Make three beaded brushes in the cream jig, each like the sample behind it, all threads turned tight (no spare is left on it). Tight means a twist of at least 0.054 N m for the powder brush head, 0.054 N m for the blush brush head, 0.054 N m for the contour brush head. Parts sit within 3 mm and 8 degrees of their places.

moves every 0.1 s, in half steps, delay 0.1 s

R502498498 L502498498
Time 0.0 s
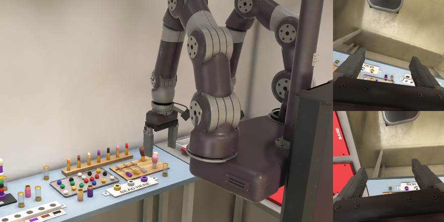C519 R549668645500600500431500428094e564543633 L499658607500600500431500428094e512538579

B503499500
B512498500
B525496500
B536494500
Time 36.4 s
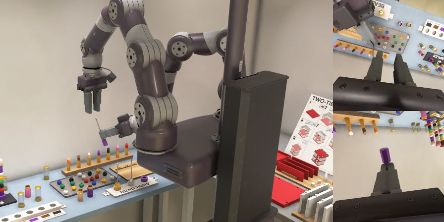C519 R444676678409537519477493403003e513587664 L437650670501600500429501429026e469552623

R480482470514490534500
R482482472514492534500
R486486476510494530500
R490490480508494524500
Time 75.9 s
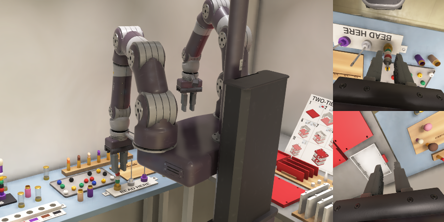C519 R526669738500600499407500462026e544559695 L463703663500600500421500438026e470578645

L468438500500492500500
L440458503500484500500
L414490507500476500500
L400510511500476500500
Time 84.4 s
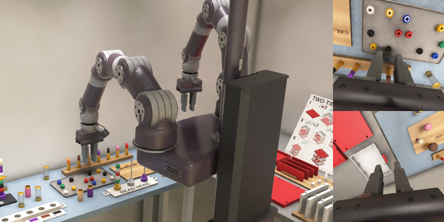C519 R526669738500600499407500462026e544559694 L432712692501600499421500438026e456601652

L502520498502502502500
hold
L500500498
hold
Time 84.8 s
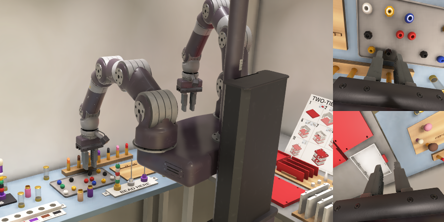C519 R526669738500600499407500462026e544559694 L432716692500600500421499439026e456606653

L500500498
L500506498502498500500
L502516498
L500522496
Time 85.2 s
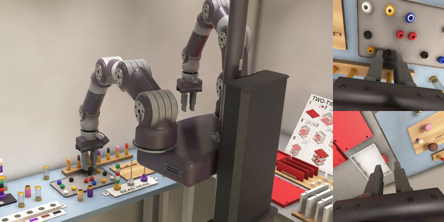C519 R526669738500600499407500462026e544559694 L432718692500600500421500438026e455607653

L500526498
L500524498
L502518498
L502510496
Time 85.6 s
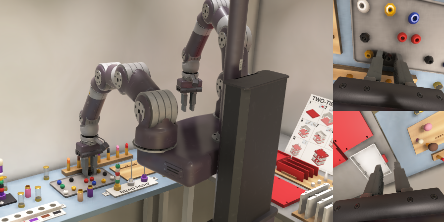C519 R526669738500600499407500462026e544559694 L432723692500600500421500438026e455612653

hold
L500498498
L500496498500500500486
L500498498
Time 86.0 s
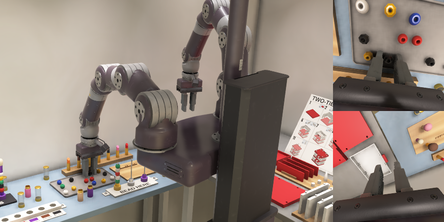C519 R526669738500600499407500462026e544559694 L432724692500600500421500438025e455613653

hold
hold
L500496498500500500493
L500484498500500500504
L500466498
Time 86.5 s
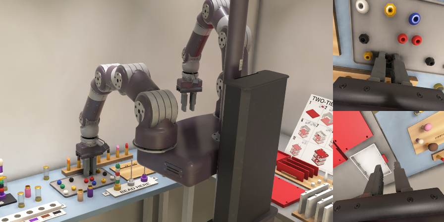C519 R526669738500600499407500462026e544559694 L432724692500600500421500438017e455613653

L500438496
L502414496
L506400494
L514398492500500498500
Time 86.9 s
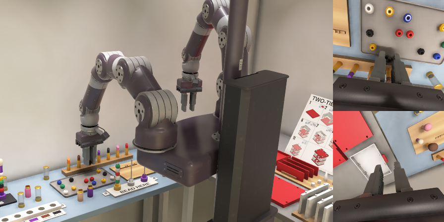C519 R526669738500600499407500462026e544559694 L432710692499600501421500438017e456602652

L534408482500498498500
L558424473
L578450465498498500500
L591474459
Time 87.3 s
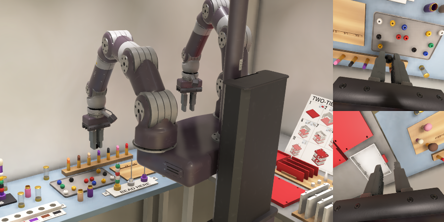C519 R526669738500600499407500462026e544559694 L440692688499600501422500437017e461583647

L597492457498498498500
L597498457
L595500459500502498500
L589500461
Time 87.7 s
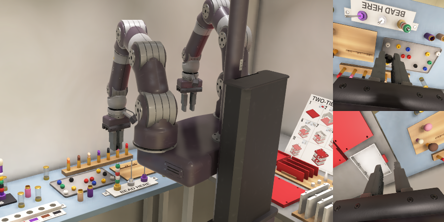C519 R526669738500600499407500462026e544559695 L460690680499600501423500437017e472574644

L566500469500502498500
L544500479498502498500
L522500488
hold
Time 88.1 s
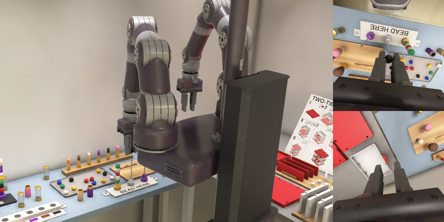C519 R526669738500600499407500462026e544559695 L473690675500600500422500438017e480570643

hold
hold
L500508496
L502520496
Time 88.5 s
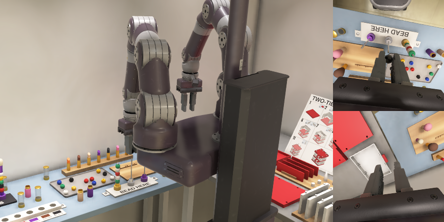C519 R526669738500600499407500462026e544559695 L473690674500600500422500438017e481570643

L502524498
L500524498
L500526498
L500532496
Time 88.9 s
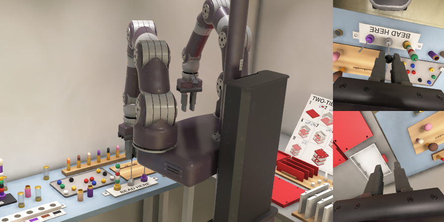C519 R526669738500600499407500462026e544559694 L473696674500600500422500438017e480574645

L500546498
L500558498
L500562498
L498560498
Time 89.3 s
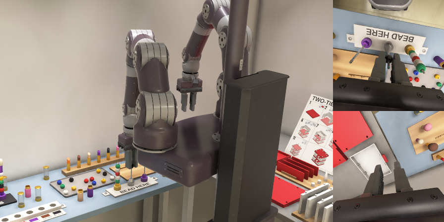C519 R526669738500600499407500462026e544559694 L474707674501600500422500438017e479582650

L498546498
L500530498
hold
L500502496
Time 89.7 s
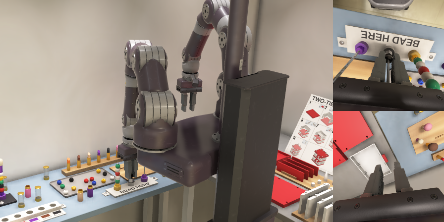C519 R526669738500600499407500462026e544559694 L473716674500600500422500438017e478591653

hold
L500498498
hold
hold
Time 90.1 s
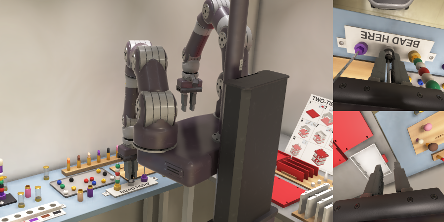C519 R526669738500600499407500462026e544559694 L473716674500600500422500438017e478592653

L500498498502500500510
L500498498502500500509
hold
hold
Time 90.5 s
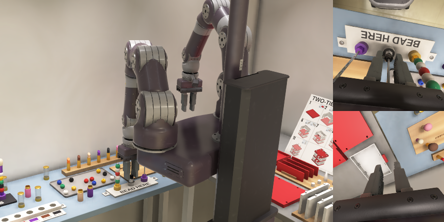C519 R526669738500600499407500462026e544559694 L473716674500600501422501438026e478592653

L500496498
L500482496
L500464496500502502500
L502434496
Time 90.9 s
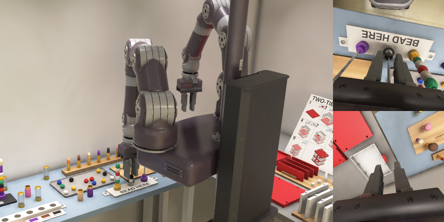C519 R526669738500600499407500462026e544559694 L473714674500600501421501438026e478590653

L498410500498502500500
L482410510
L464426522500498500500
L439458539500494500500
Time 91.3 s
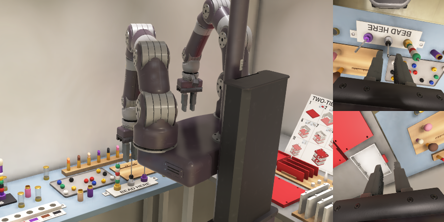C519 R526669737500600499407500462026e544559694 L471697676500600501421500439026e479577647

L417488555498494500500
L409508561498494500500
L409514561500494500500
L417532555502498500500
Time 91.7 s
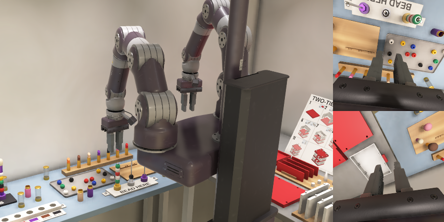C519 R526669738500600499407500462026e544559695 L454695688500600499424500436026e471580648

L427552549
L448576533502504502500
L470588520502506502500
L488574508502506502500
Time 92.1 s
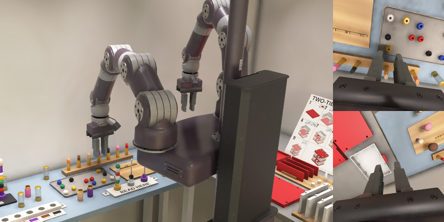C519 R526669738500600499407500462026e544559694 L441707697501600499423500436026e462596654

L496548500
L500524498502502502500
hold
hold
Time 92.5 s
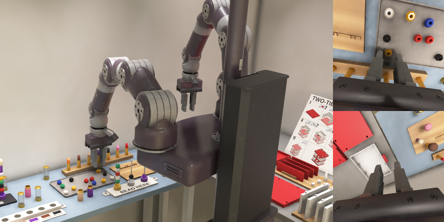C519 R526669738500600499407500462026e544559694 L440716698500600500421500438026e461607655

hold
L500506498
L500516496
L500524496
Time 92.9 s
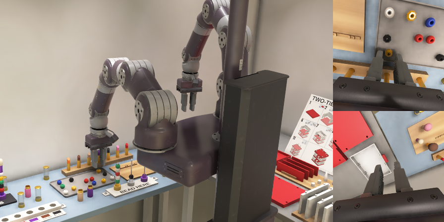C519 R526669738500600499407500462026e544559694 L440718698500600500421500438026e461608656

L500526498
L500524498502500498500
L500518498
hold
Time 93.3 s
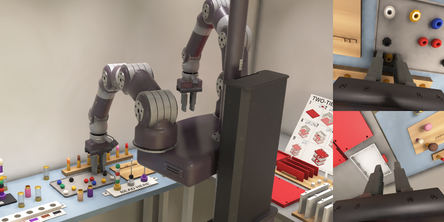C519 R526669738500600499407500462026e544559694 L440723698501600500421501438026e460613656

L500500498
L502498496500500502487
hold
L500498498
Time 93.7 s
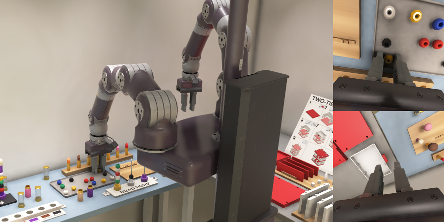C519 R526669738500600499407500462026e544559694 L440724698500600500421500438017e460614656

L500498498500500500493
L500496498
L500482498
L500460498500500500504
L500428496
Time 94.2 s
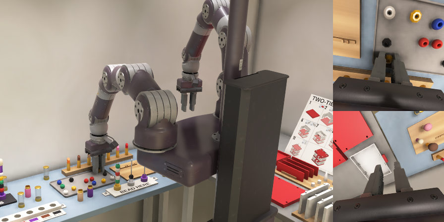C519 R526669738500600499407500462026e544559694 L440723698500600500421500438017e461613656

L502404494
L510390490500500498500
L522392482
L544412465498498500500
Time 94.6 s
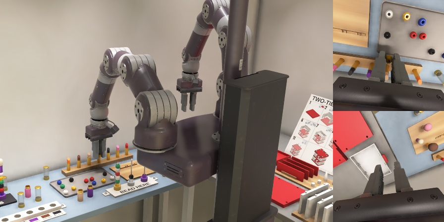C519 R526669738500600499407500462026e544559694 L440704697500600501421500438017e462596653

L569434449
L585464437498498498500
L593486433
L593498433
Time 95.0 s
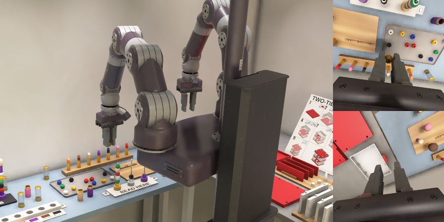C519 R526669738500600499407500462026e544559694 L453690688499600501422500438017e470578647

L587500437
L569502449500502500500
L544502465
L522500480498502498500
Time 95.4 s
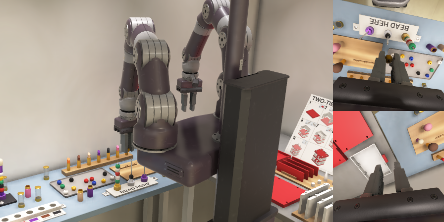C519 R526669738500600499407500462026e544559695 L471690676499600501422500438017e480571643

hold
hold
hold
L502510498
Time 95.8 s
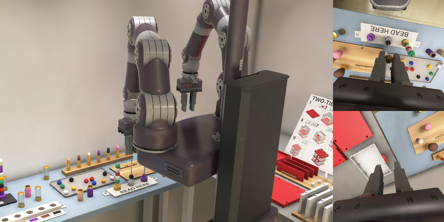C519 R526669738500600499407500462026e544559695 L473690674500600500421500438017e481571643

L502520498
L502526498
L500526498
L500534498
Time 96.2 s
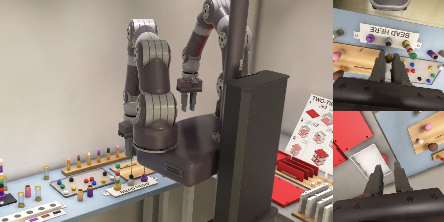C519 R526669738500600499407500462026e544559694 L474694674500600500421500438017e481573645

L500542498
L500554498
L500562498
L500552498
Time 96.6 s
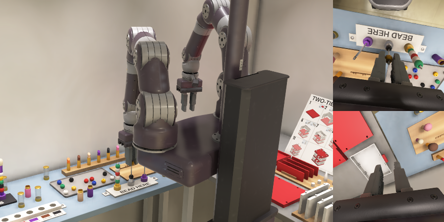C519 R526669738500600499407500462026e544559694 L474704674500600500421500438017e480581649

L500534498
L500516498
hold
hold
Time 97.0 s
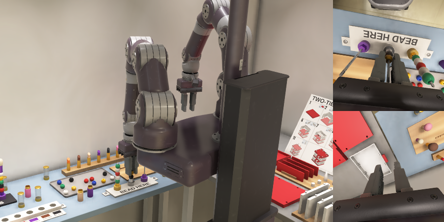C519 R526669738500600499407500462026e544559694 L474712674500600500421500438017e479588652

hold
L500498498500500500510
L498498498500500500509
hold
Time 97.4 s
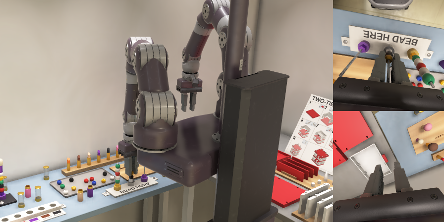C519 R526669738500600499407500462026e544559694 L474712674500600500421500438017e479588652

hold
L502490496
L502474496
L500446498
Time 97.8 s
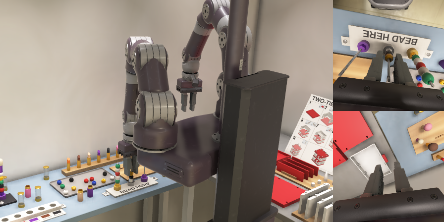C519 R526669738500600499407500462026e544559694 L474712674500600500421500438026e479588652

L500418496500502500500
L482416506
L450442523500496500500
L426484535
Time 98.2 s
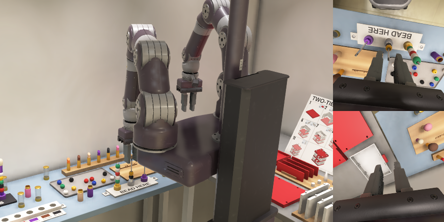C519 R526669738500600499407500462026e544559695 L472697675500600501421500439026e479576646

L419526539500496500500
L434562533
L458586519500502502500
L482584508
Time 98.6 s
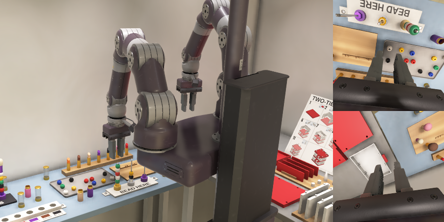C519 R526669738500600499407500462026e544559695 L457701683501600500423501437026e470583649

L494562500502502502500
L500536498
L500516498
hold
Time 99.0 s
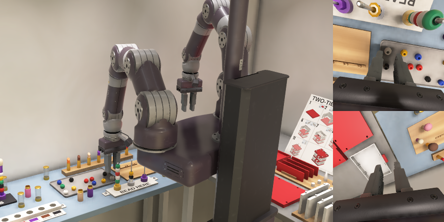C519 R526669738500600499407500462026e544559694 L454715684500600500422500438026e467596653

hold
hold
L502506498500502500500
L502514498
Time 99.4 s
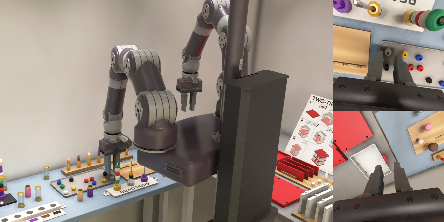C519 R526669738500600499407500462026e544559694 L454716684500600500421500438026e467596653

L502522498
L500526498
L500524498
L500518498
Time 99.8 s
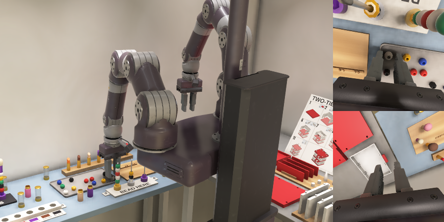C519 R526669738500600499407500462026e544559694 L455721684500600500421500439026e467600654

L500508498
hold
hold
L500498498500500500487
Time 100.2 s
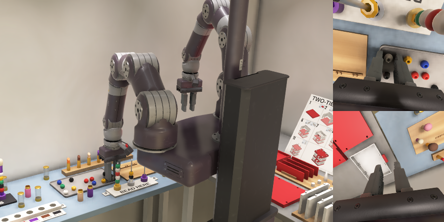C519 R526669738500600499407500462026e544559694 L455723684500600500421500439026e467603655

hold
hold
L500498498500500500494
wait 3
L500486496
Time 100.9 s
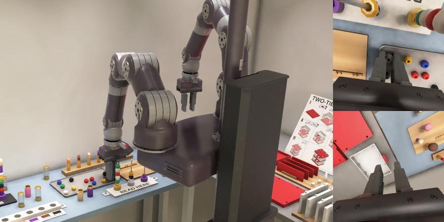C519 R526669738500600499407500462026e544559694 L455723684500600500421500439016e467603655

L500468496
L500440498
L502418498
L506404494
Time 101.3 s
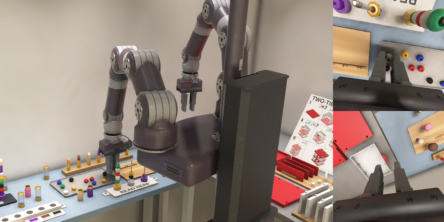C519 R526669738500600499407500462026e544559694 L455714684500600500421500439016e468597653

L512402490
L530410480
L548422471
L567448461
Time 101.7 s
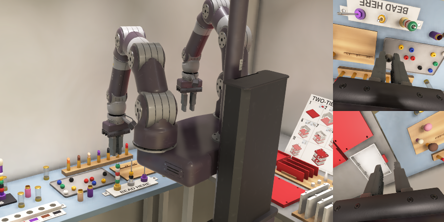C519 R526669738500600499407500462026e544559694 L459694682499600501421500439016e472580647

L573474459
L560490465500500498500
L540496477
L520500486
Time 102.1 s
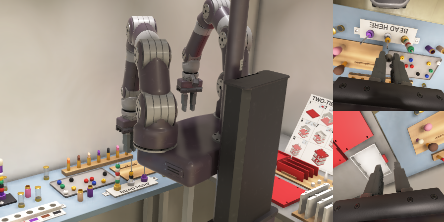C519 R526669738500600499407500462026e544559695 L472689675500600501421500439016e480570642

hold
hold
hold
L500508498
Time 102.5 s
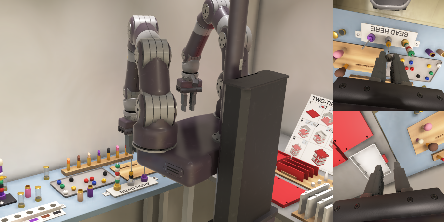C519 R526669738500600499407500462026e544559695 L474689674500600500421500439016e481570642

L498518500
L498524500
L500524498
L500526498
